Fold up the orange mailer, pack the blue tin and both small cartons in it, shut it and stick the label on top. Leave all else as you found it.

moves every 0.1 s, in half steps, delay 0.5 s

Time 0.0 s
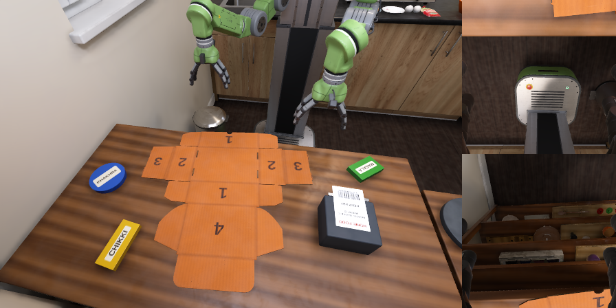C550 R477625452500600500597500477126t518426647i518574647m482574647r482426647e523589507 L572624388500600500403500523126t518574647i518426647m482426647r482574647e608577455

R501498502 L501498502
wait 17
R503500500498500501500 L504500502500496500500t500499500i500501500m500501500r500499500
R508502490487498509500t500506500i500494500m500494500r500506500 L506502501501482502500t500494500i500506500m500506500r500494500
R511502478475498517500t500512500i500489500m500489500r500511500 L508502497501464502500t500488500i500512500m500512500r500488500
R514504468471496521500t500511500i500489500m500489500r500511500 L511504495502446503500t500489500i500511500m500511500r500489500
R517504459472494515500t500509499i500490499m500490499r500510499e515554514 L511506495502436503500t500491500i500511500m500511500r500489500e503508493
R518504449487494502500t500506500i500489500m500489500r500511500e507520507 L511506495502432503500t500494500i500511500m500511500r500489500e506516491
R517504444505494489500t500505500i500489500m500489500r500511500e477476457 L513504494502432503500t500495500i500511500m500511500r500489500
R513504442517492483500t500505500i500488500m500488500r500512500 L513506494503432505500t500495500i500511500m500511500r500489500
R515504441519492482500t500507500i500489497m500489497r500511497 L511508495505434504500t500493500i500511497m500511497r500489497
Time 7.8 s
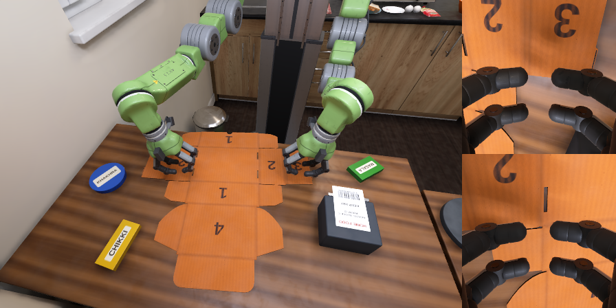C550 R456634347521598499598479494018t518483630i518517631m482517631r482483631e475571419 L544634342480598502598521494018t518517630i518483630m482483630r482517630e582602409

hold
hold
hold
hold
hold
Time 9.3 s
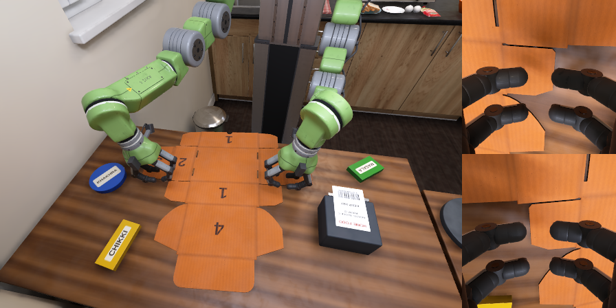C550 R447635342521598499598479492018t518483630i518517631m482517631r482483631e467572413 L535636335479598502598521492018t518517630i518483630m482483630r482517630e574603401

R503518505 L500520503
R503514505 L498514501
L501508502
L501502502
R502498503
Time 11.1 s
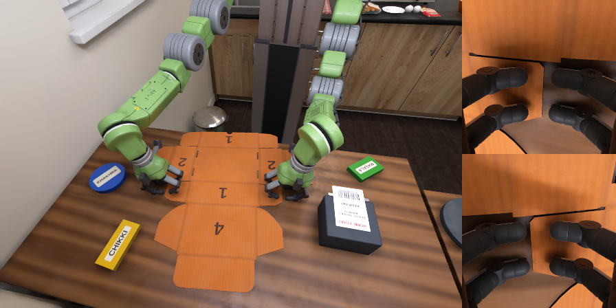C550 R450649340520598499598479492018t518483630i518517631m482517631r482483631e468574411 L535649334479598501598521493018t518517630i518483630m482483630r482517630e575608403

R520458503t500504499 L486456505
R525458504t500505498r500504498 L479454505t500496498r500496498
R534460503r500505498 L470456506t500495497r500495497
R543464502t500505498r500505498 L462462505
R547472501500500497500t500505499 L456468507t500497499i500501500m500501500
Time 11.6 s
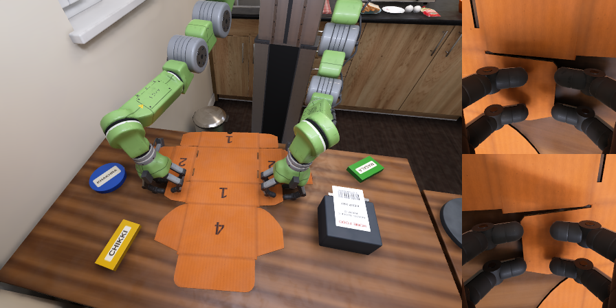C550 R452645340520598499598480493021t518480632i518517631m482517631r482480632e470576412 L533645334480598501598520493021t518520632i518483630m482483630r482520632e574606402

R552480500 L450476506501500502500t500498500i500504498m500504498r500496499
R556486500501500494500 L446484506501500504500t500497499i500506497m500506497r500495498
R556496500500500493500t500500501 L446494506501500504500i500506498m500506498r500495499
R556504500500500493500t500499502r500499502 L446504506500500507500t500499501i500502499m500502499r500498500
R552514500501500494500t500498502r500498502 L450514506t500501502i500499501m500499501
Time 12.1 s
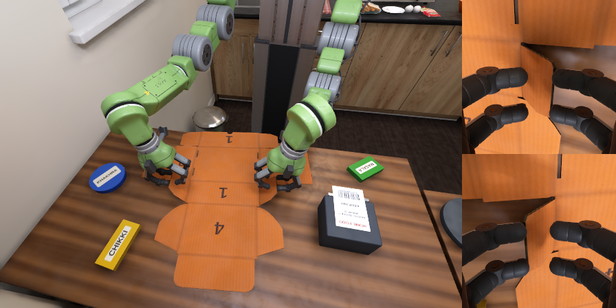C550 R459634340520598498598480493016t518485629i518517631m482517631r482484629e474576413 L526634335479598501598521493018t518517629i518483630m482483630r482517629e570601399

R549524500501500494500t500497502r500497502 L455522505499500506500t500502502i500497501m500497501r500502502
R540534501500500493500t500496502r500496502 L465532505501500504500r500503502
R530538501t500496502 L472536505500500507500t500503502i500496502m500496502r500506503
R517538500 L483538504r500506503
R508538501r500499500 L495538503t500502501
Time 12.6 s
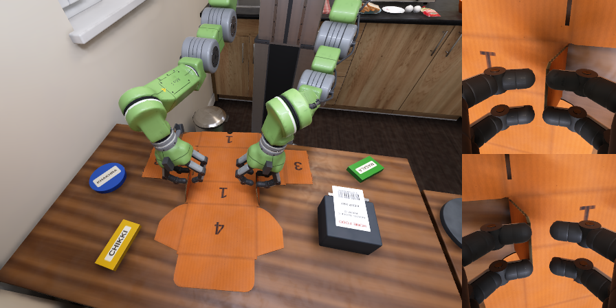C550 R473633339524597498597476493014t518487629i518517631m482517631r482486629e480579414 L512633336476597502597524493008t518512627i518488628m482488628r482511627e564599398

R502534503 L501534502r500501501
R501528504 L501528502i500499500m500499500
R500520503t500499500 L501520502
R501516502r500501500 L501516502
R502510503 L501510502
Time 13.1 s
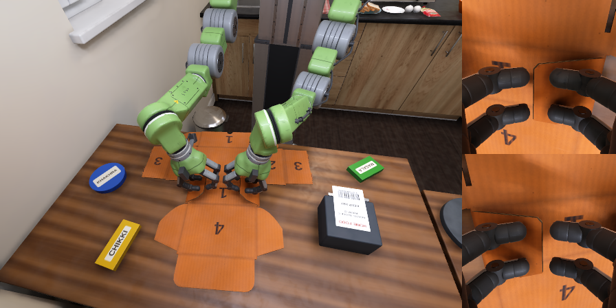C550 R479643338527596498596473493018t518483631i518517631m482517631r482483631e482583415 L506643336472596502596528493016t518516630i518484630m482484630r482517631e562602399

R502504503t500499501 L501506502r500502501
R502480503r500500501 L501480502t500502502
R498446504 L504446502r500503502
R486412508500500503500t500499501 L517412503500500497500
R471404518499500506500t500501500 L534404513498500494500r500499500
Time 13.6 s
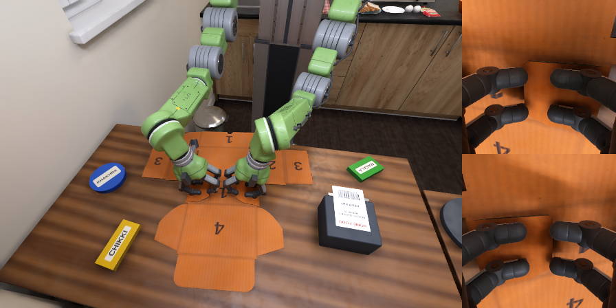C550 R479647338527596498596473493018t518483630i518517631m482517631r482483630e482584414 L506647336472596501596528493017t518516629i518483630m482483630r482516630e563603400

R458432542502500506500 L550432536500500493500r500499499
R450468564501500504500 L559468559501500494500t500499499
R450496592502500503500 L561494584501502494500
R455504607502500503500 L560502600501502494500
R460508614502500503500 L559508605
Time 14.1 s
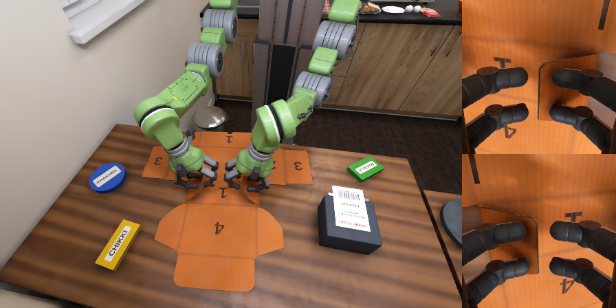C550 R476633339525597497597475493019t518482631i518517631m482517631r482483631e481581416 L509633337474597501596526493019t518518631i518483630m482483630r482518631e563600398

R459510612502500503500 L558512603502500496500
R458522608 L557522599
R459534602 L555534596
R465544596e510506574 L550544589
R469550588 L542550581
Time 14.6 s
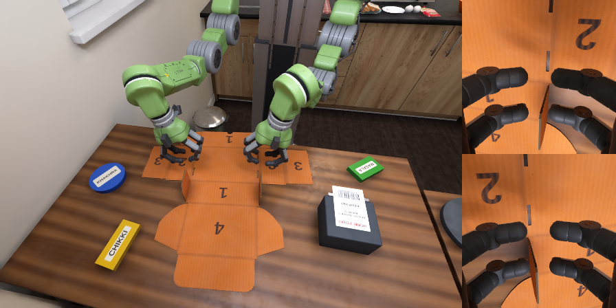C550 R464630362522598497597478493018t518483631i518517631m482517631r482483631e479588433 L524630357478597501597522493018t518517630i518483630m482483630r482517630e573605415

R479552568 L532554566
R487550548 L522552548
R493532525 L512532524
hold
R501500502
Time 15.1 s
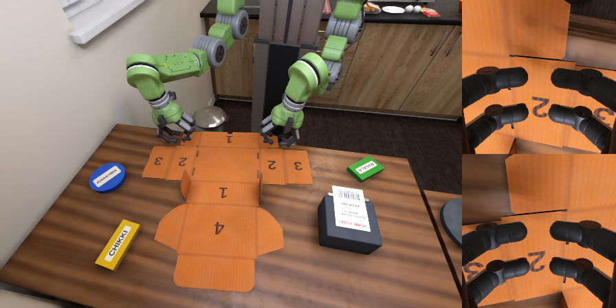C550 R454638387521598498597479493018t518483631i518517631m482517631r482483631e481592452 L537638380479598501597521493018t518517630i518483630m482483630r482517630e587612438

hold
R502500503 L502500503
R502508503 L502508503
R502516503 L502518503
R504520502 L500520503
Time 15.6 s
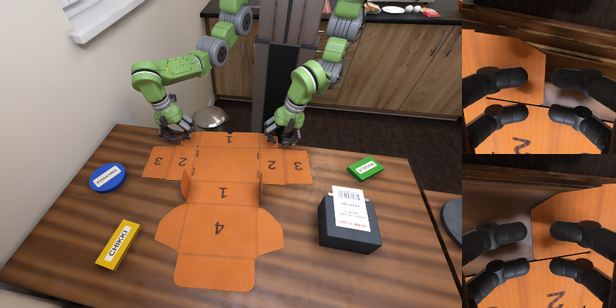C550 R452645393521598498597479493018t518483631i518517631m482517631r482483631e483596457 L540646386479598502597521493018t518517630i518483630m482483630r482517630e591617445

R503516500 L500516503
R508508501 L494508502
R513502501r500499500 L490502502
R517502500t500499500 L485502503r500501501
R517500500 L487500502500500500500r500501502
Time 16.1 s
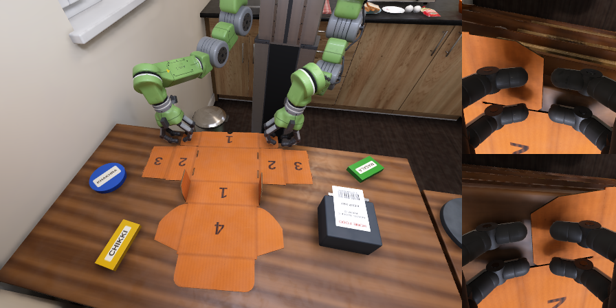C550 R453648393521598499597479493018t518483631i518517631m482517631r482483631e483597457 L540648387479598502598521493018t518517630i518483630m482483630r482517630e591618445

R513486501 L490486502
R513472501t500501500 L492472503
R513462501 L490462502r500498500
R518460502t500504499r500504499 L486458505t500496498r500497499
R524458500t500505499 L479458505t500495498r500496499
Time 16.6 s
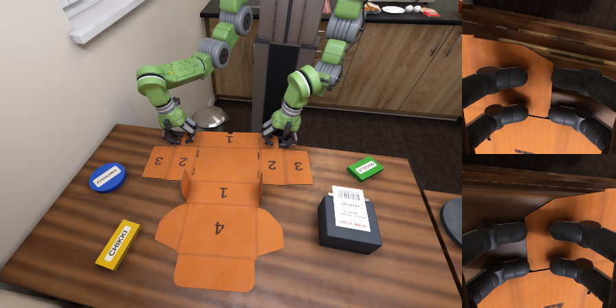C550 R455649393520598498598480493019t518482631i518517631m482517631r482482631e484598458 L538649387480598501598521493019t518518631i518483630m482483630r482518630e590618445

R533460499t500506498r500505498 L472458505t500494498r500495499
R540466498r500506498 L463462504t500493498
R548472498t500505499 L456468504t500493498r500495499
R552480498499500496500t500504500 L450478506501500502500r500496500
R555488498501500494500 L446486506501500504500
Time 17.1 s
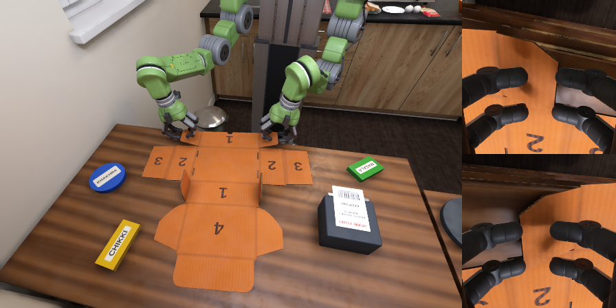C550 R457640393520598498598480493021t518480632i518517631m482517631r482480632e485594458 L535641387480598501598520493021t518520632i518483630m482483630r482520632e588614442

R555496498500500493500t500500501r500500501 L445496505502500506500r500501502
R555504498500500493500t500498502r500498502 L445504505500500507500t500501501r500503502
R555514498500500493500r500497502 L450514506500500507500t500503502r500505503
R550524499t500496503 L455522505t500504503r500506504
R539534500501500494500r500496503 L463532504502500506500t500504502r500506503
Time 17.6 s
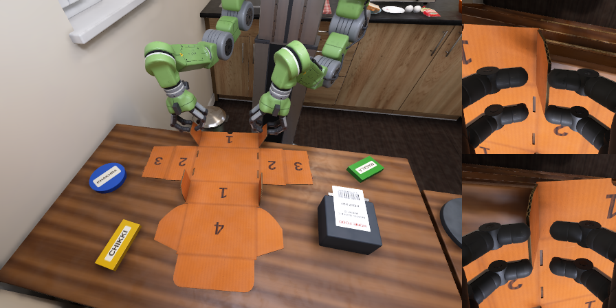C550 R468632392521598498597479493014t518487629i518517631m482517631r482487629e489591460 L525633388479598501597521493014t518513628i518483630m482483630r482512628e583609437

R530536498498500494500t500497501r500498501 L472534502500500507500t500503501r500502500
R517538500e505512511 L485538503
R510540503499500498500r500499500 L495538503
R505534504 L501534504
R501528502 L501528502
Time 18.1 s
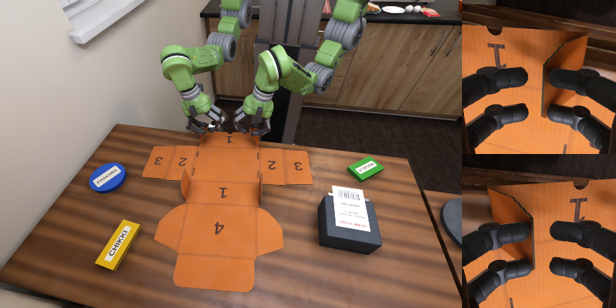C550 R481637391526597498596474493017t518484631i518517631m482517631r482484631e492596462 L512637389474597502596526493016t518516630i518483630m482483630r482517631e577615433

R500520500r500499500 L500522500
R500516500t500500499 L502516499
Rr500499500 L501512502t500500501
R504504502t500499501 L501506502
R501480502 L501480502r500502502
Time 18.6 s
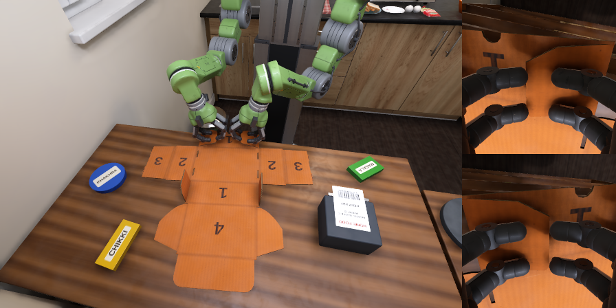C550 R483646391527596498596472493018t518483631i518517631m482517631r482483631e493599463 L510646389472596502596528493018t518517631i518483631m482483631r482517631e578619434

R498448501t500499502 L503448500
R487416499500500503500 L515416497499500498500
R473406497501500504500 L531406493498500494500
R448430485502500506500t500501500 L556430478500500493500r500499500
R424464472502500506500 L577464460500500493500
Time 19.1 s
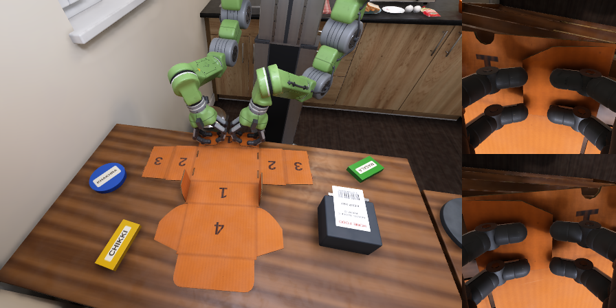C550 R483646391527596498596473493018t518483630i518517631m482517631r482483630e493600463 L510646389473596502596527493017t518516630i518483631m482483631r482517630e578619434

R406488463500500507500 L592490447501500494500
R398496459 L597498444501500494500
R395502462501500504500e448472446 L599504445499500496500
R395508466e444472449 L597510447
R399520471498500504500e442484453 L597522447
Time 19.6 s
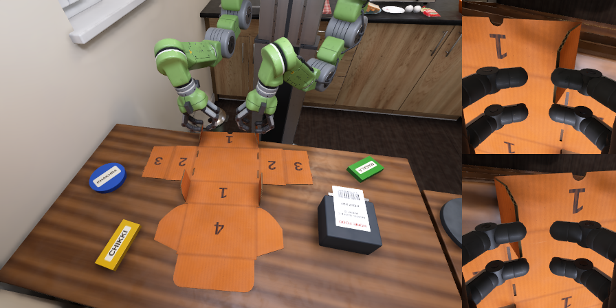C550 R473629388524597498597476493018t518483631i518517631m482517631r482483630e488588457 L520629384476597501597524493018t518517631i518483630m482483630r482517631e579607433

R400536472 L592534447
R410546473 L582544450
R424550472 L569550456
R445556477 L553556468
R463554482 L537554476
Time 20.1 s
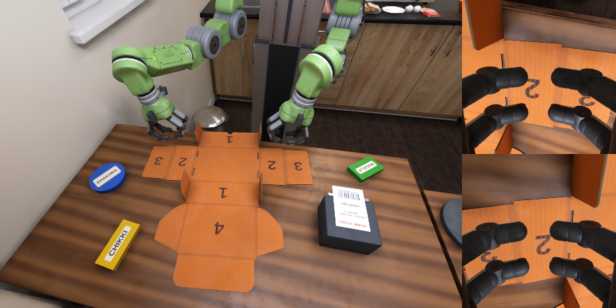C550 R446630378522598499597478493018t518483631i518517631m482517631r482483630e474581443 L545631370478598502597522493018t518517631i518483630m482483630r482517631e586603433

R483536493 L519534489
L509512499
R501502502
hold
hold
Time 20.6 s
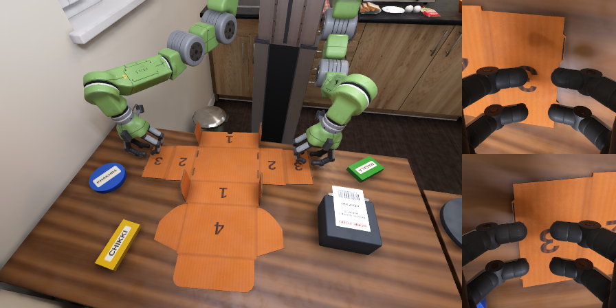C550 R428643372521598499597479493018t518483631i518517631m482517631r482483630e463582434 L561644359479598502597521493018t518517631i518483630m482483630r482517631e589608430

hold
hold
L500500500
R502498499
hold
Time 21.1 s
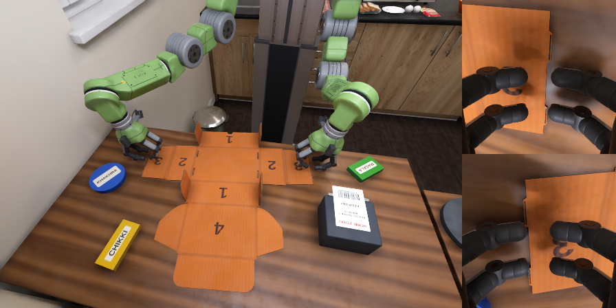C550 R427645372521598498598479493018t518483631i518517631m482517631r482483630e462583434 L562645359479598501597521493018t518517631i518483630m482483630r482517631e589609430

hold
hold
R502508503 L502508499
R502518503 L500516497
R502522503 L500520500e498518494
R504516502 L498516501e499516498
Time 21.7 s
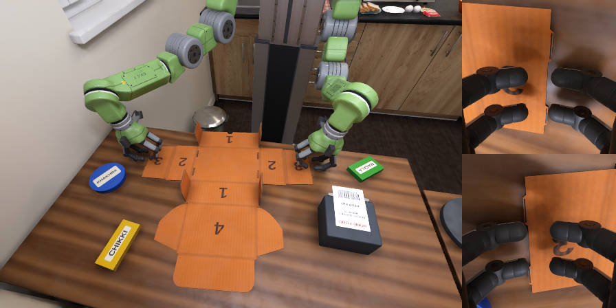C550 R427646371521598498598479493018t518483631i518517631m482517631r482483630e462583433 L562646359479598501598521493018t518517631i518483630m482483630r482517631e589609430

R507506503 L497510502
R513502501 L492504503r500501500
R514502500 L488504504
R517502500 L485504503
R516504501 L485504503
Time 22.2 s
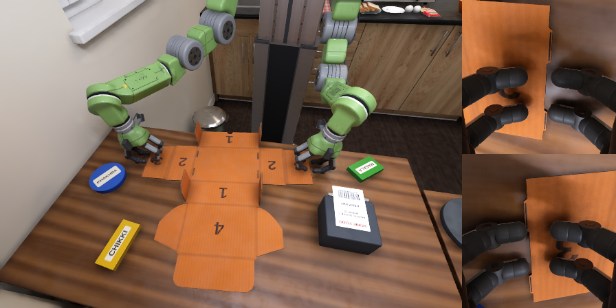C550 R428649371520598498598480493017t518484630i518517631m482517631r482483630e462586434 L561649358479598501598521493017t518516630i518483630m482483630r482516630e589612429

R514504500 L488504504
R514492500t500504499r500501500 L488492504
R514478500t500505499r500502500 L488478504t500495500r500496500
R514468500500502493500t500508498 L488468504502500506500
R518464502500502490500t500509496r500505498 L486462505500500510500t500492497r500492497
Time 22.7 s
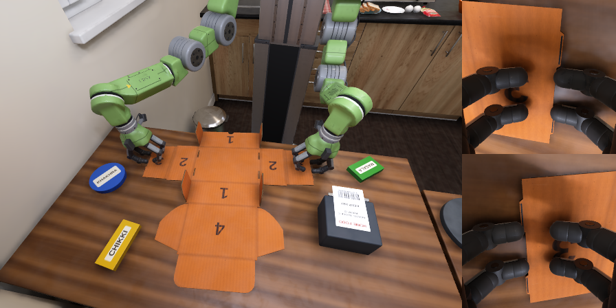C550 R430649371519598498598480493021t518479632i518517631m482517631r482482631e464586434 L560649358480598501598520493021t518520631i518483630m482483630r482520631e588612429

R524462503499500488500t500512495r500502499e498492497 L483460507501500512500t500490496e499480496
R530464501499500488500t500514494 L479462508501500512500t500489495r500490496
R533472499500502486500t500515493r500499500 L473468507502500513500t500489495r500490496
R533480499500502486500t500511494i500504500m500504500r500495500 L470476506502500510500t500494497i500496500m500496500r500496497
R522496499t500507496i500506500m500506500r500494500 L482490505t500499498i500494500m500494500r500500498
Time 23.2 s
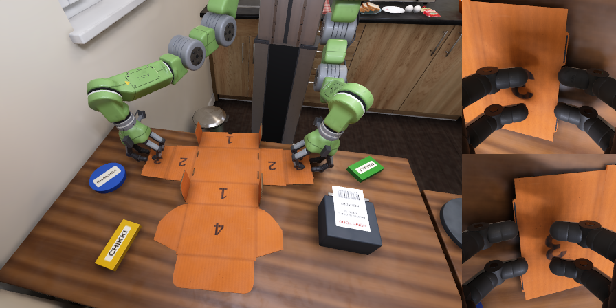C550 R430643371522598498597478493025t518475634i518517631m482517631r482483631e463584434 L558643358478597501597523493024t518523633i518483630m482483630r482522633e588610428

R506512501500500497500t500501500r500495500 L501508504501500502500t500502500r500504500
R490524502501500502500t500497503 L517522503500500497500t500503501r500505501
R482532503501502504500t500496505e494502499 L524530503t500503502r500505502
R481546504t500495505 L526542502t500502502r500504502
R483552504t500496504 L523550501t500501502
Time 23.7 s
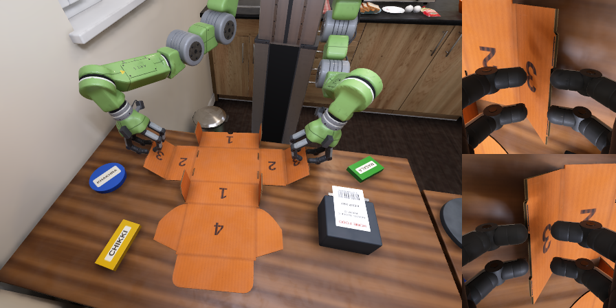C550 R435635371529596497595471493018t518486625i518520631m482520631r482480631e463581433 L554635358471596502595529492020t518516628i518480631m482480631r482516628e587606426

R491536504 L513536501t500501501r500501501
Rt500498501 L506514501
L504500502499500498500
L502498503
hold
